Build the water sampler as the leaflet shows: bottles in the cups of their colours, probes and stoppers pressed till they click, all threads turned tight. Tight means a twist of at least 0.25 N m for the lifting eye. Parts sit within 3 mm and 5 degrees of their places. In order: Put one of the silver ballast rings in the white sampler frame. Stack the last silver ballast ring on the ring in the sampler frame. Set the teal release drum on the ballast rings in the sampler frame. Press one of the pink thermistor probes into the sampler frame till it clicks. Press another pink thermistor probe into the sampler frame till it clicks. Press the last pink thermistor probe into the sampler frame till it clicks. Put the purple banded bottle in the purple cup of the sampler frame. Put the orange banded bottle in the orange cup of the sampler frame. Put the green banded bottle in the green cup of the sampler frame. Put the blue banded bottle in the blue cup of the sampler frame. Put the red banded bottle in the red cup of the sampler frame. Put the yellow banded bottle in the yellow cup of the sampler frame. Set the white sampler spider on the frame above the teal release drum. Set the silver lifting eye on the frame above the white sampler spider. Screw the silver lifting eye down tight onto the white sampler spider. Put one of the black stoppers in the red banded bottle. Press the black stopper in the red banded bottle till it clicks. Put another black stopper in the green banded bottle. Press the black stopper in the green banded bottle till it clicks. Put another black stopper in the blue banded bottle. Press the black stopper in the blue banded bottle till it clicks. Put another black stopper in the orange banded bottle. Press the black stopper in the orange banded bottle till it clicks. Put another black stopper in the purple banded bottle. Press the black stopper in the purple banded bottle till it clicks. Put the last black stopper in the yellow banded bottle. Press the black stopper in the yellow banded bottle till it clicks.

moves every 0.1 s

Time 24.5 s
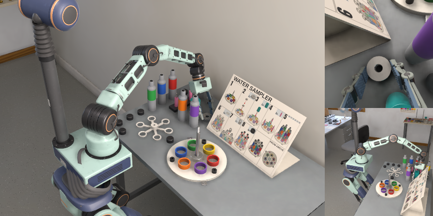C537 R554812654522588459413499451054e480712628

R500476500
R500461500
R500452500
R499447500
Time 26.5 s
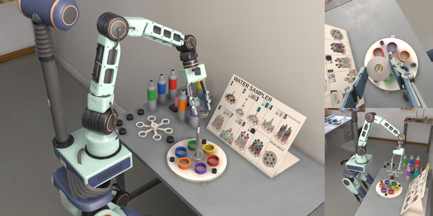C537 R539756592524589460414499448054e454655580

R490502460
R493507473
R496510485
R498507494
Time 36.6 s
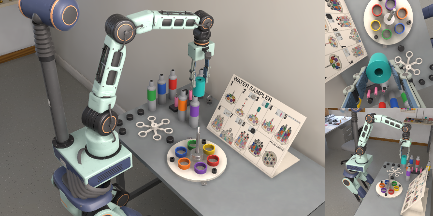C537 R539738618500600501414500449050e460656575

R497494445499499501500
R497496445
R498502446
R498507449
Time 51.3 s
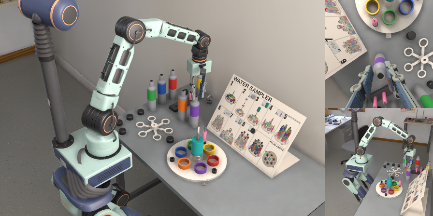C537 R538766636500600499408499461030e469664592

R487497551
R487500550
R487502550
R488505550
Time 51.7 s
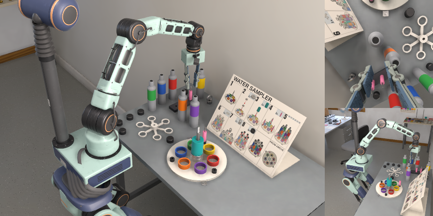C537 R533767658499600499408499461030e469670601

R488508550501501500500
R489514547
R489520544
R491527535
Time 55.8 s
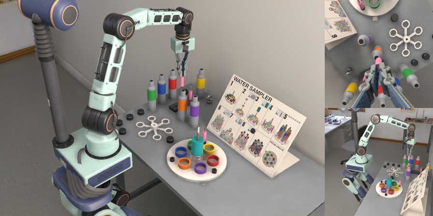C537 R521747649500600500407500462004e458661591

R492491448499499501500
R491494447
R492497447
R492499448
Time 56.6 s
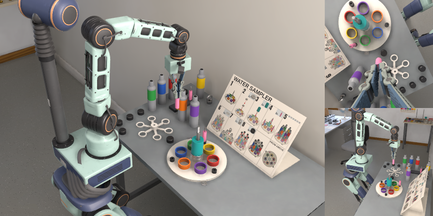C537 R514747603500600500408500461004e444650558

R492517450
R492522452
R493529457
R494535462
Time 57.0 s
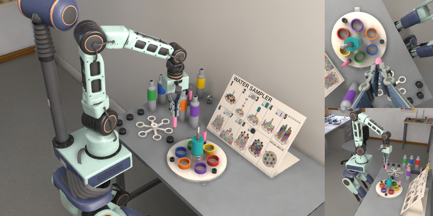C537 R511758583499600500408500461004e439650548

R496541469499499500500
R497545476
R497546484
R498542491
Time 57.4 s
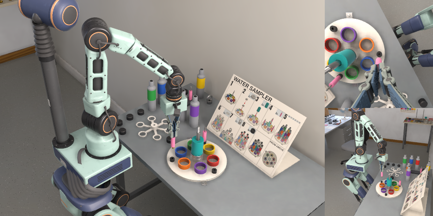C537 R509777574499600499408499460004e444650553

R499534496
R500525498
R500512499
R500503499501500500500
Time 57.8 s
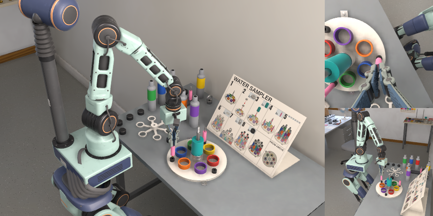C537 R509786573500600499408499460004e450651561

R499500500
hold
hold
R500503502
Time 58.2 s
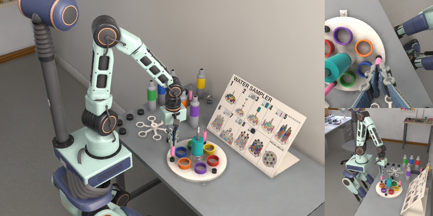C537 R509786573500600500408500460004e450651561

R499507503
R499509502
R500507500
R500506500
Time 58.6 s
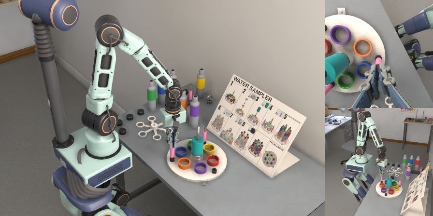C537 R509790573500600500408500460004e453652564

R500506500
R500505500
R500505500
hold
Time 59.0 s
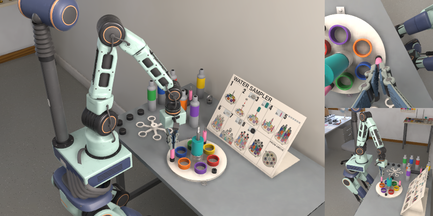C537 R509791573500600500408500460004e454652565

hold
hold
R500506500
R500509500
R499511500
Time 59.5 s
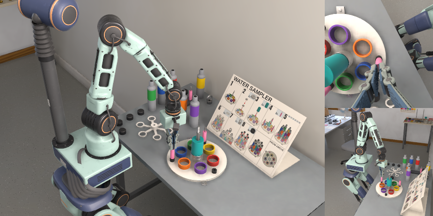C537 R509792573500600500408500460004e455653566

R499514500
R499513500
R499515500
hold
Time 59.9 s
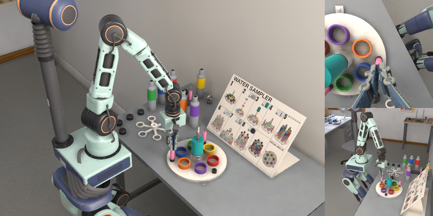C537 R509793573500600500408500460004e456653567

hold
R500507500
R500501500500500501512
R500500500
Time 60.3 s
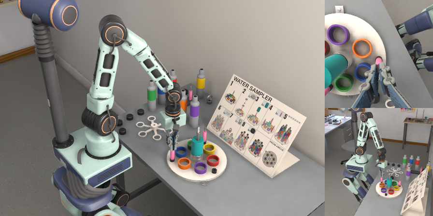C537 R509793573500600500408500460005e456653567

hold
hold
R499499500
R499489500500499500500
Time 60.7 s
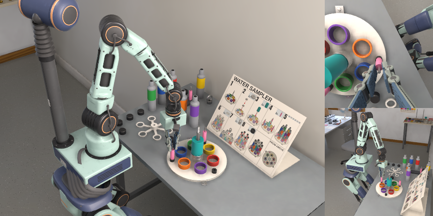C537 R509793573499600500408499460017e456653566

R500477502
R502466508500497500500
R505460515500496500512
R507460526500495500500
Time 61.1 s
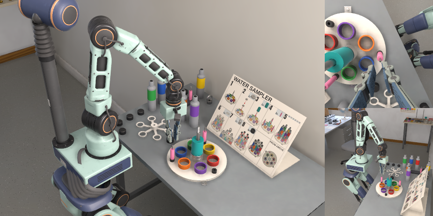C537 R509782576499600500410500457018e447651557

R509465536499494500500
R511473544499494500500
R511480549500493500500
R512486552501493501500
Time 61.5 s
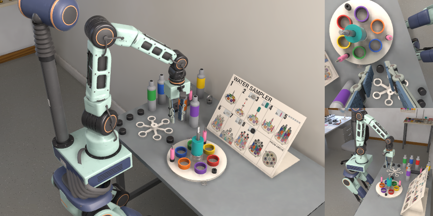C537 R514767595500600499414500448030e447651560

R512490552501493501500
R512494552500493500500
R512496552500493499500
R512497553501492500500
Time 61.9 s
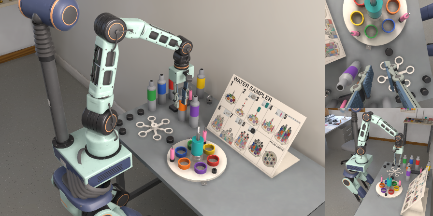C537 R518764615499600499420499440030e454654574

R513497553501492500500
R513498553501492500500e513516536
R512498552501492500500
R513497552501492499500
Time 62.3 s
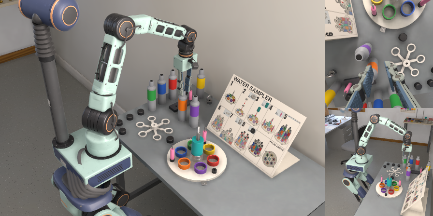C537 R524763641499600499429498430030e460661590

R513498552501493499500
R512500552501493500500
R513503552501493500500
R513507551501493500500
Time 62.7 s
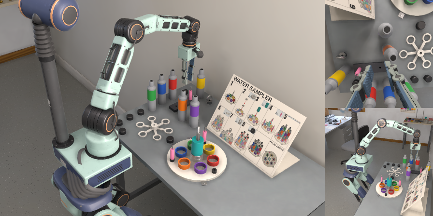C537 R529763664499600499437498422030e468672605

R513511551501494499500
R512519548501494499500
R511526544501494499500
R509533534501495500500
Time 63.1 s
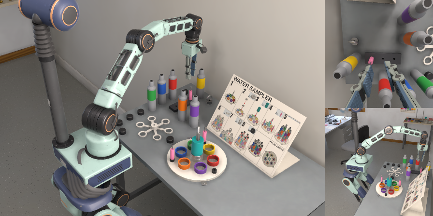C537 R534771684499600498445498417030e477691619

R506536524501496500500
R504531512501497499500
R502523506501498499500
R501512502
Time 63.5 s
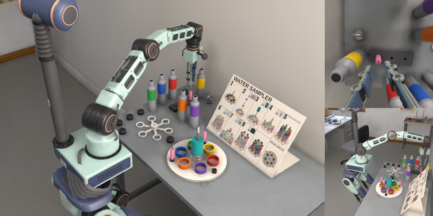C537 R535784691499600499449499414030e480703624

R500505500501499500500
R500500500
hold
hold
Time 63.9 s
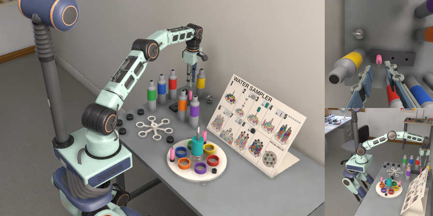C537 R535785691499600500450499414030e480702624

R500507500
R500514500
R499520501
R500521501
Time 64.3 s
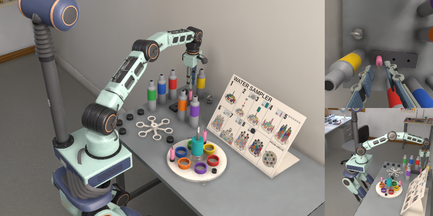C537 R535789691499600499449499414030e481704625

R500518500
R500513500
R500507500
hold
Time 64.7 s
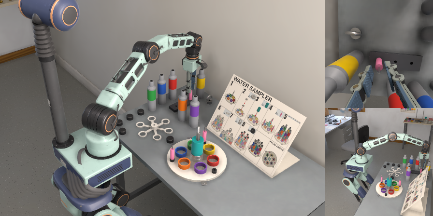C537 R535797691499600499449499414030e481706626

hold
R500500500500501500470
hold
hold
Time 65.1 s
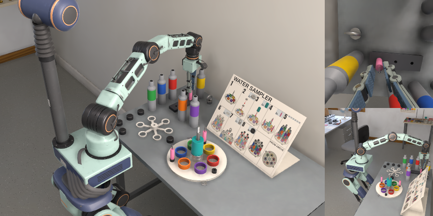C537 R535797691499600499449499414016e481706626

hold
hold
hold
hold
hold
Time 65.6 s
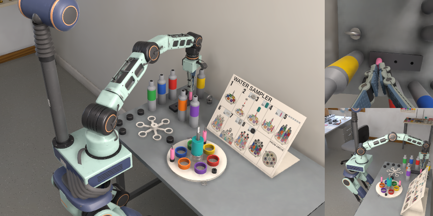C537 R535797691499600499449499414004e481706626

R500489500
R500477499
R500467498
R501462495
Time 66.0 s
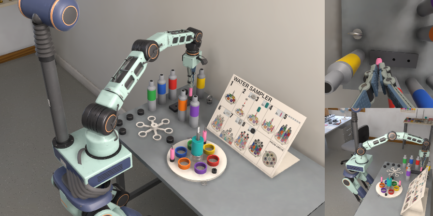C537 R535788691499600500449500414004e480703624

R502455489
R502451482500499500500
R503453473
R504457466
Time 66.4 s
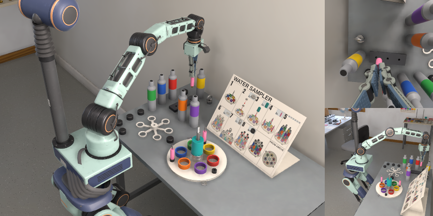C537 R536771686500600500450500414004e478691618

R505464459
R505470454
R506476451
R507480448
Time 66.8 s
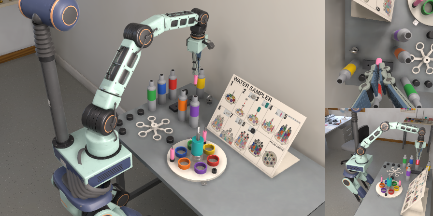C537 R539754665500600501449500414004e474675605

R507484447499499500500
R507488447
R507491446
R507493445
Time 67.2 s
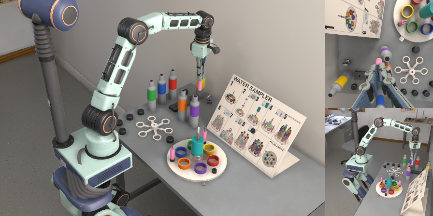C537 R543749641500600500450500413004e470665592

R507495445
R507497444
R507499445499499501500
R507500445
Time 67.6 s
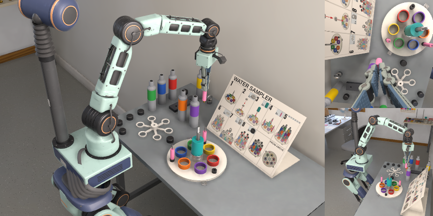C537 R546747620500600501450500413004e468660580

R507502446
R507504445
R507507446
R507510447
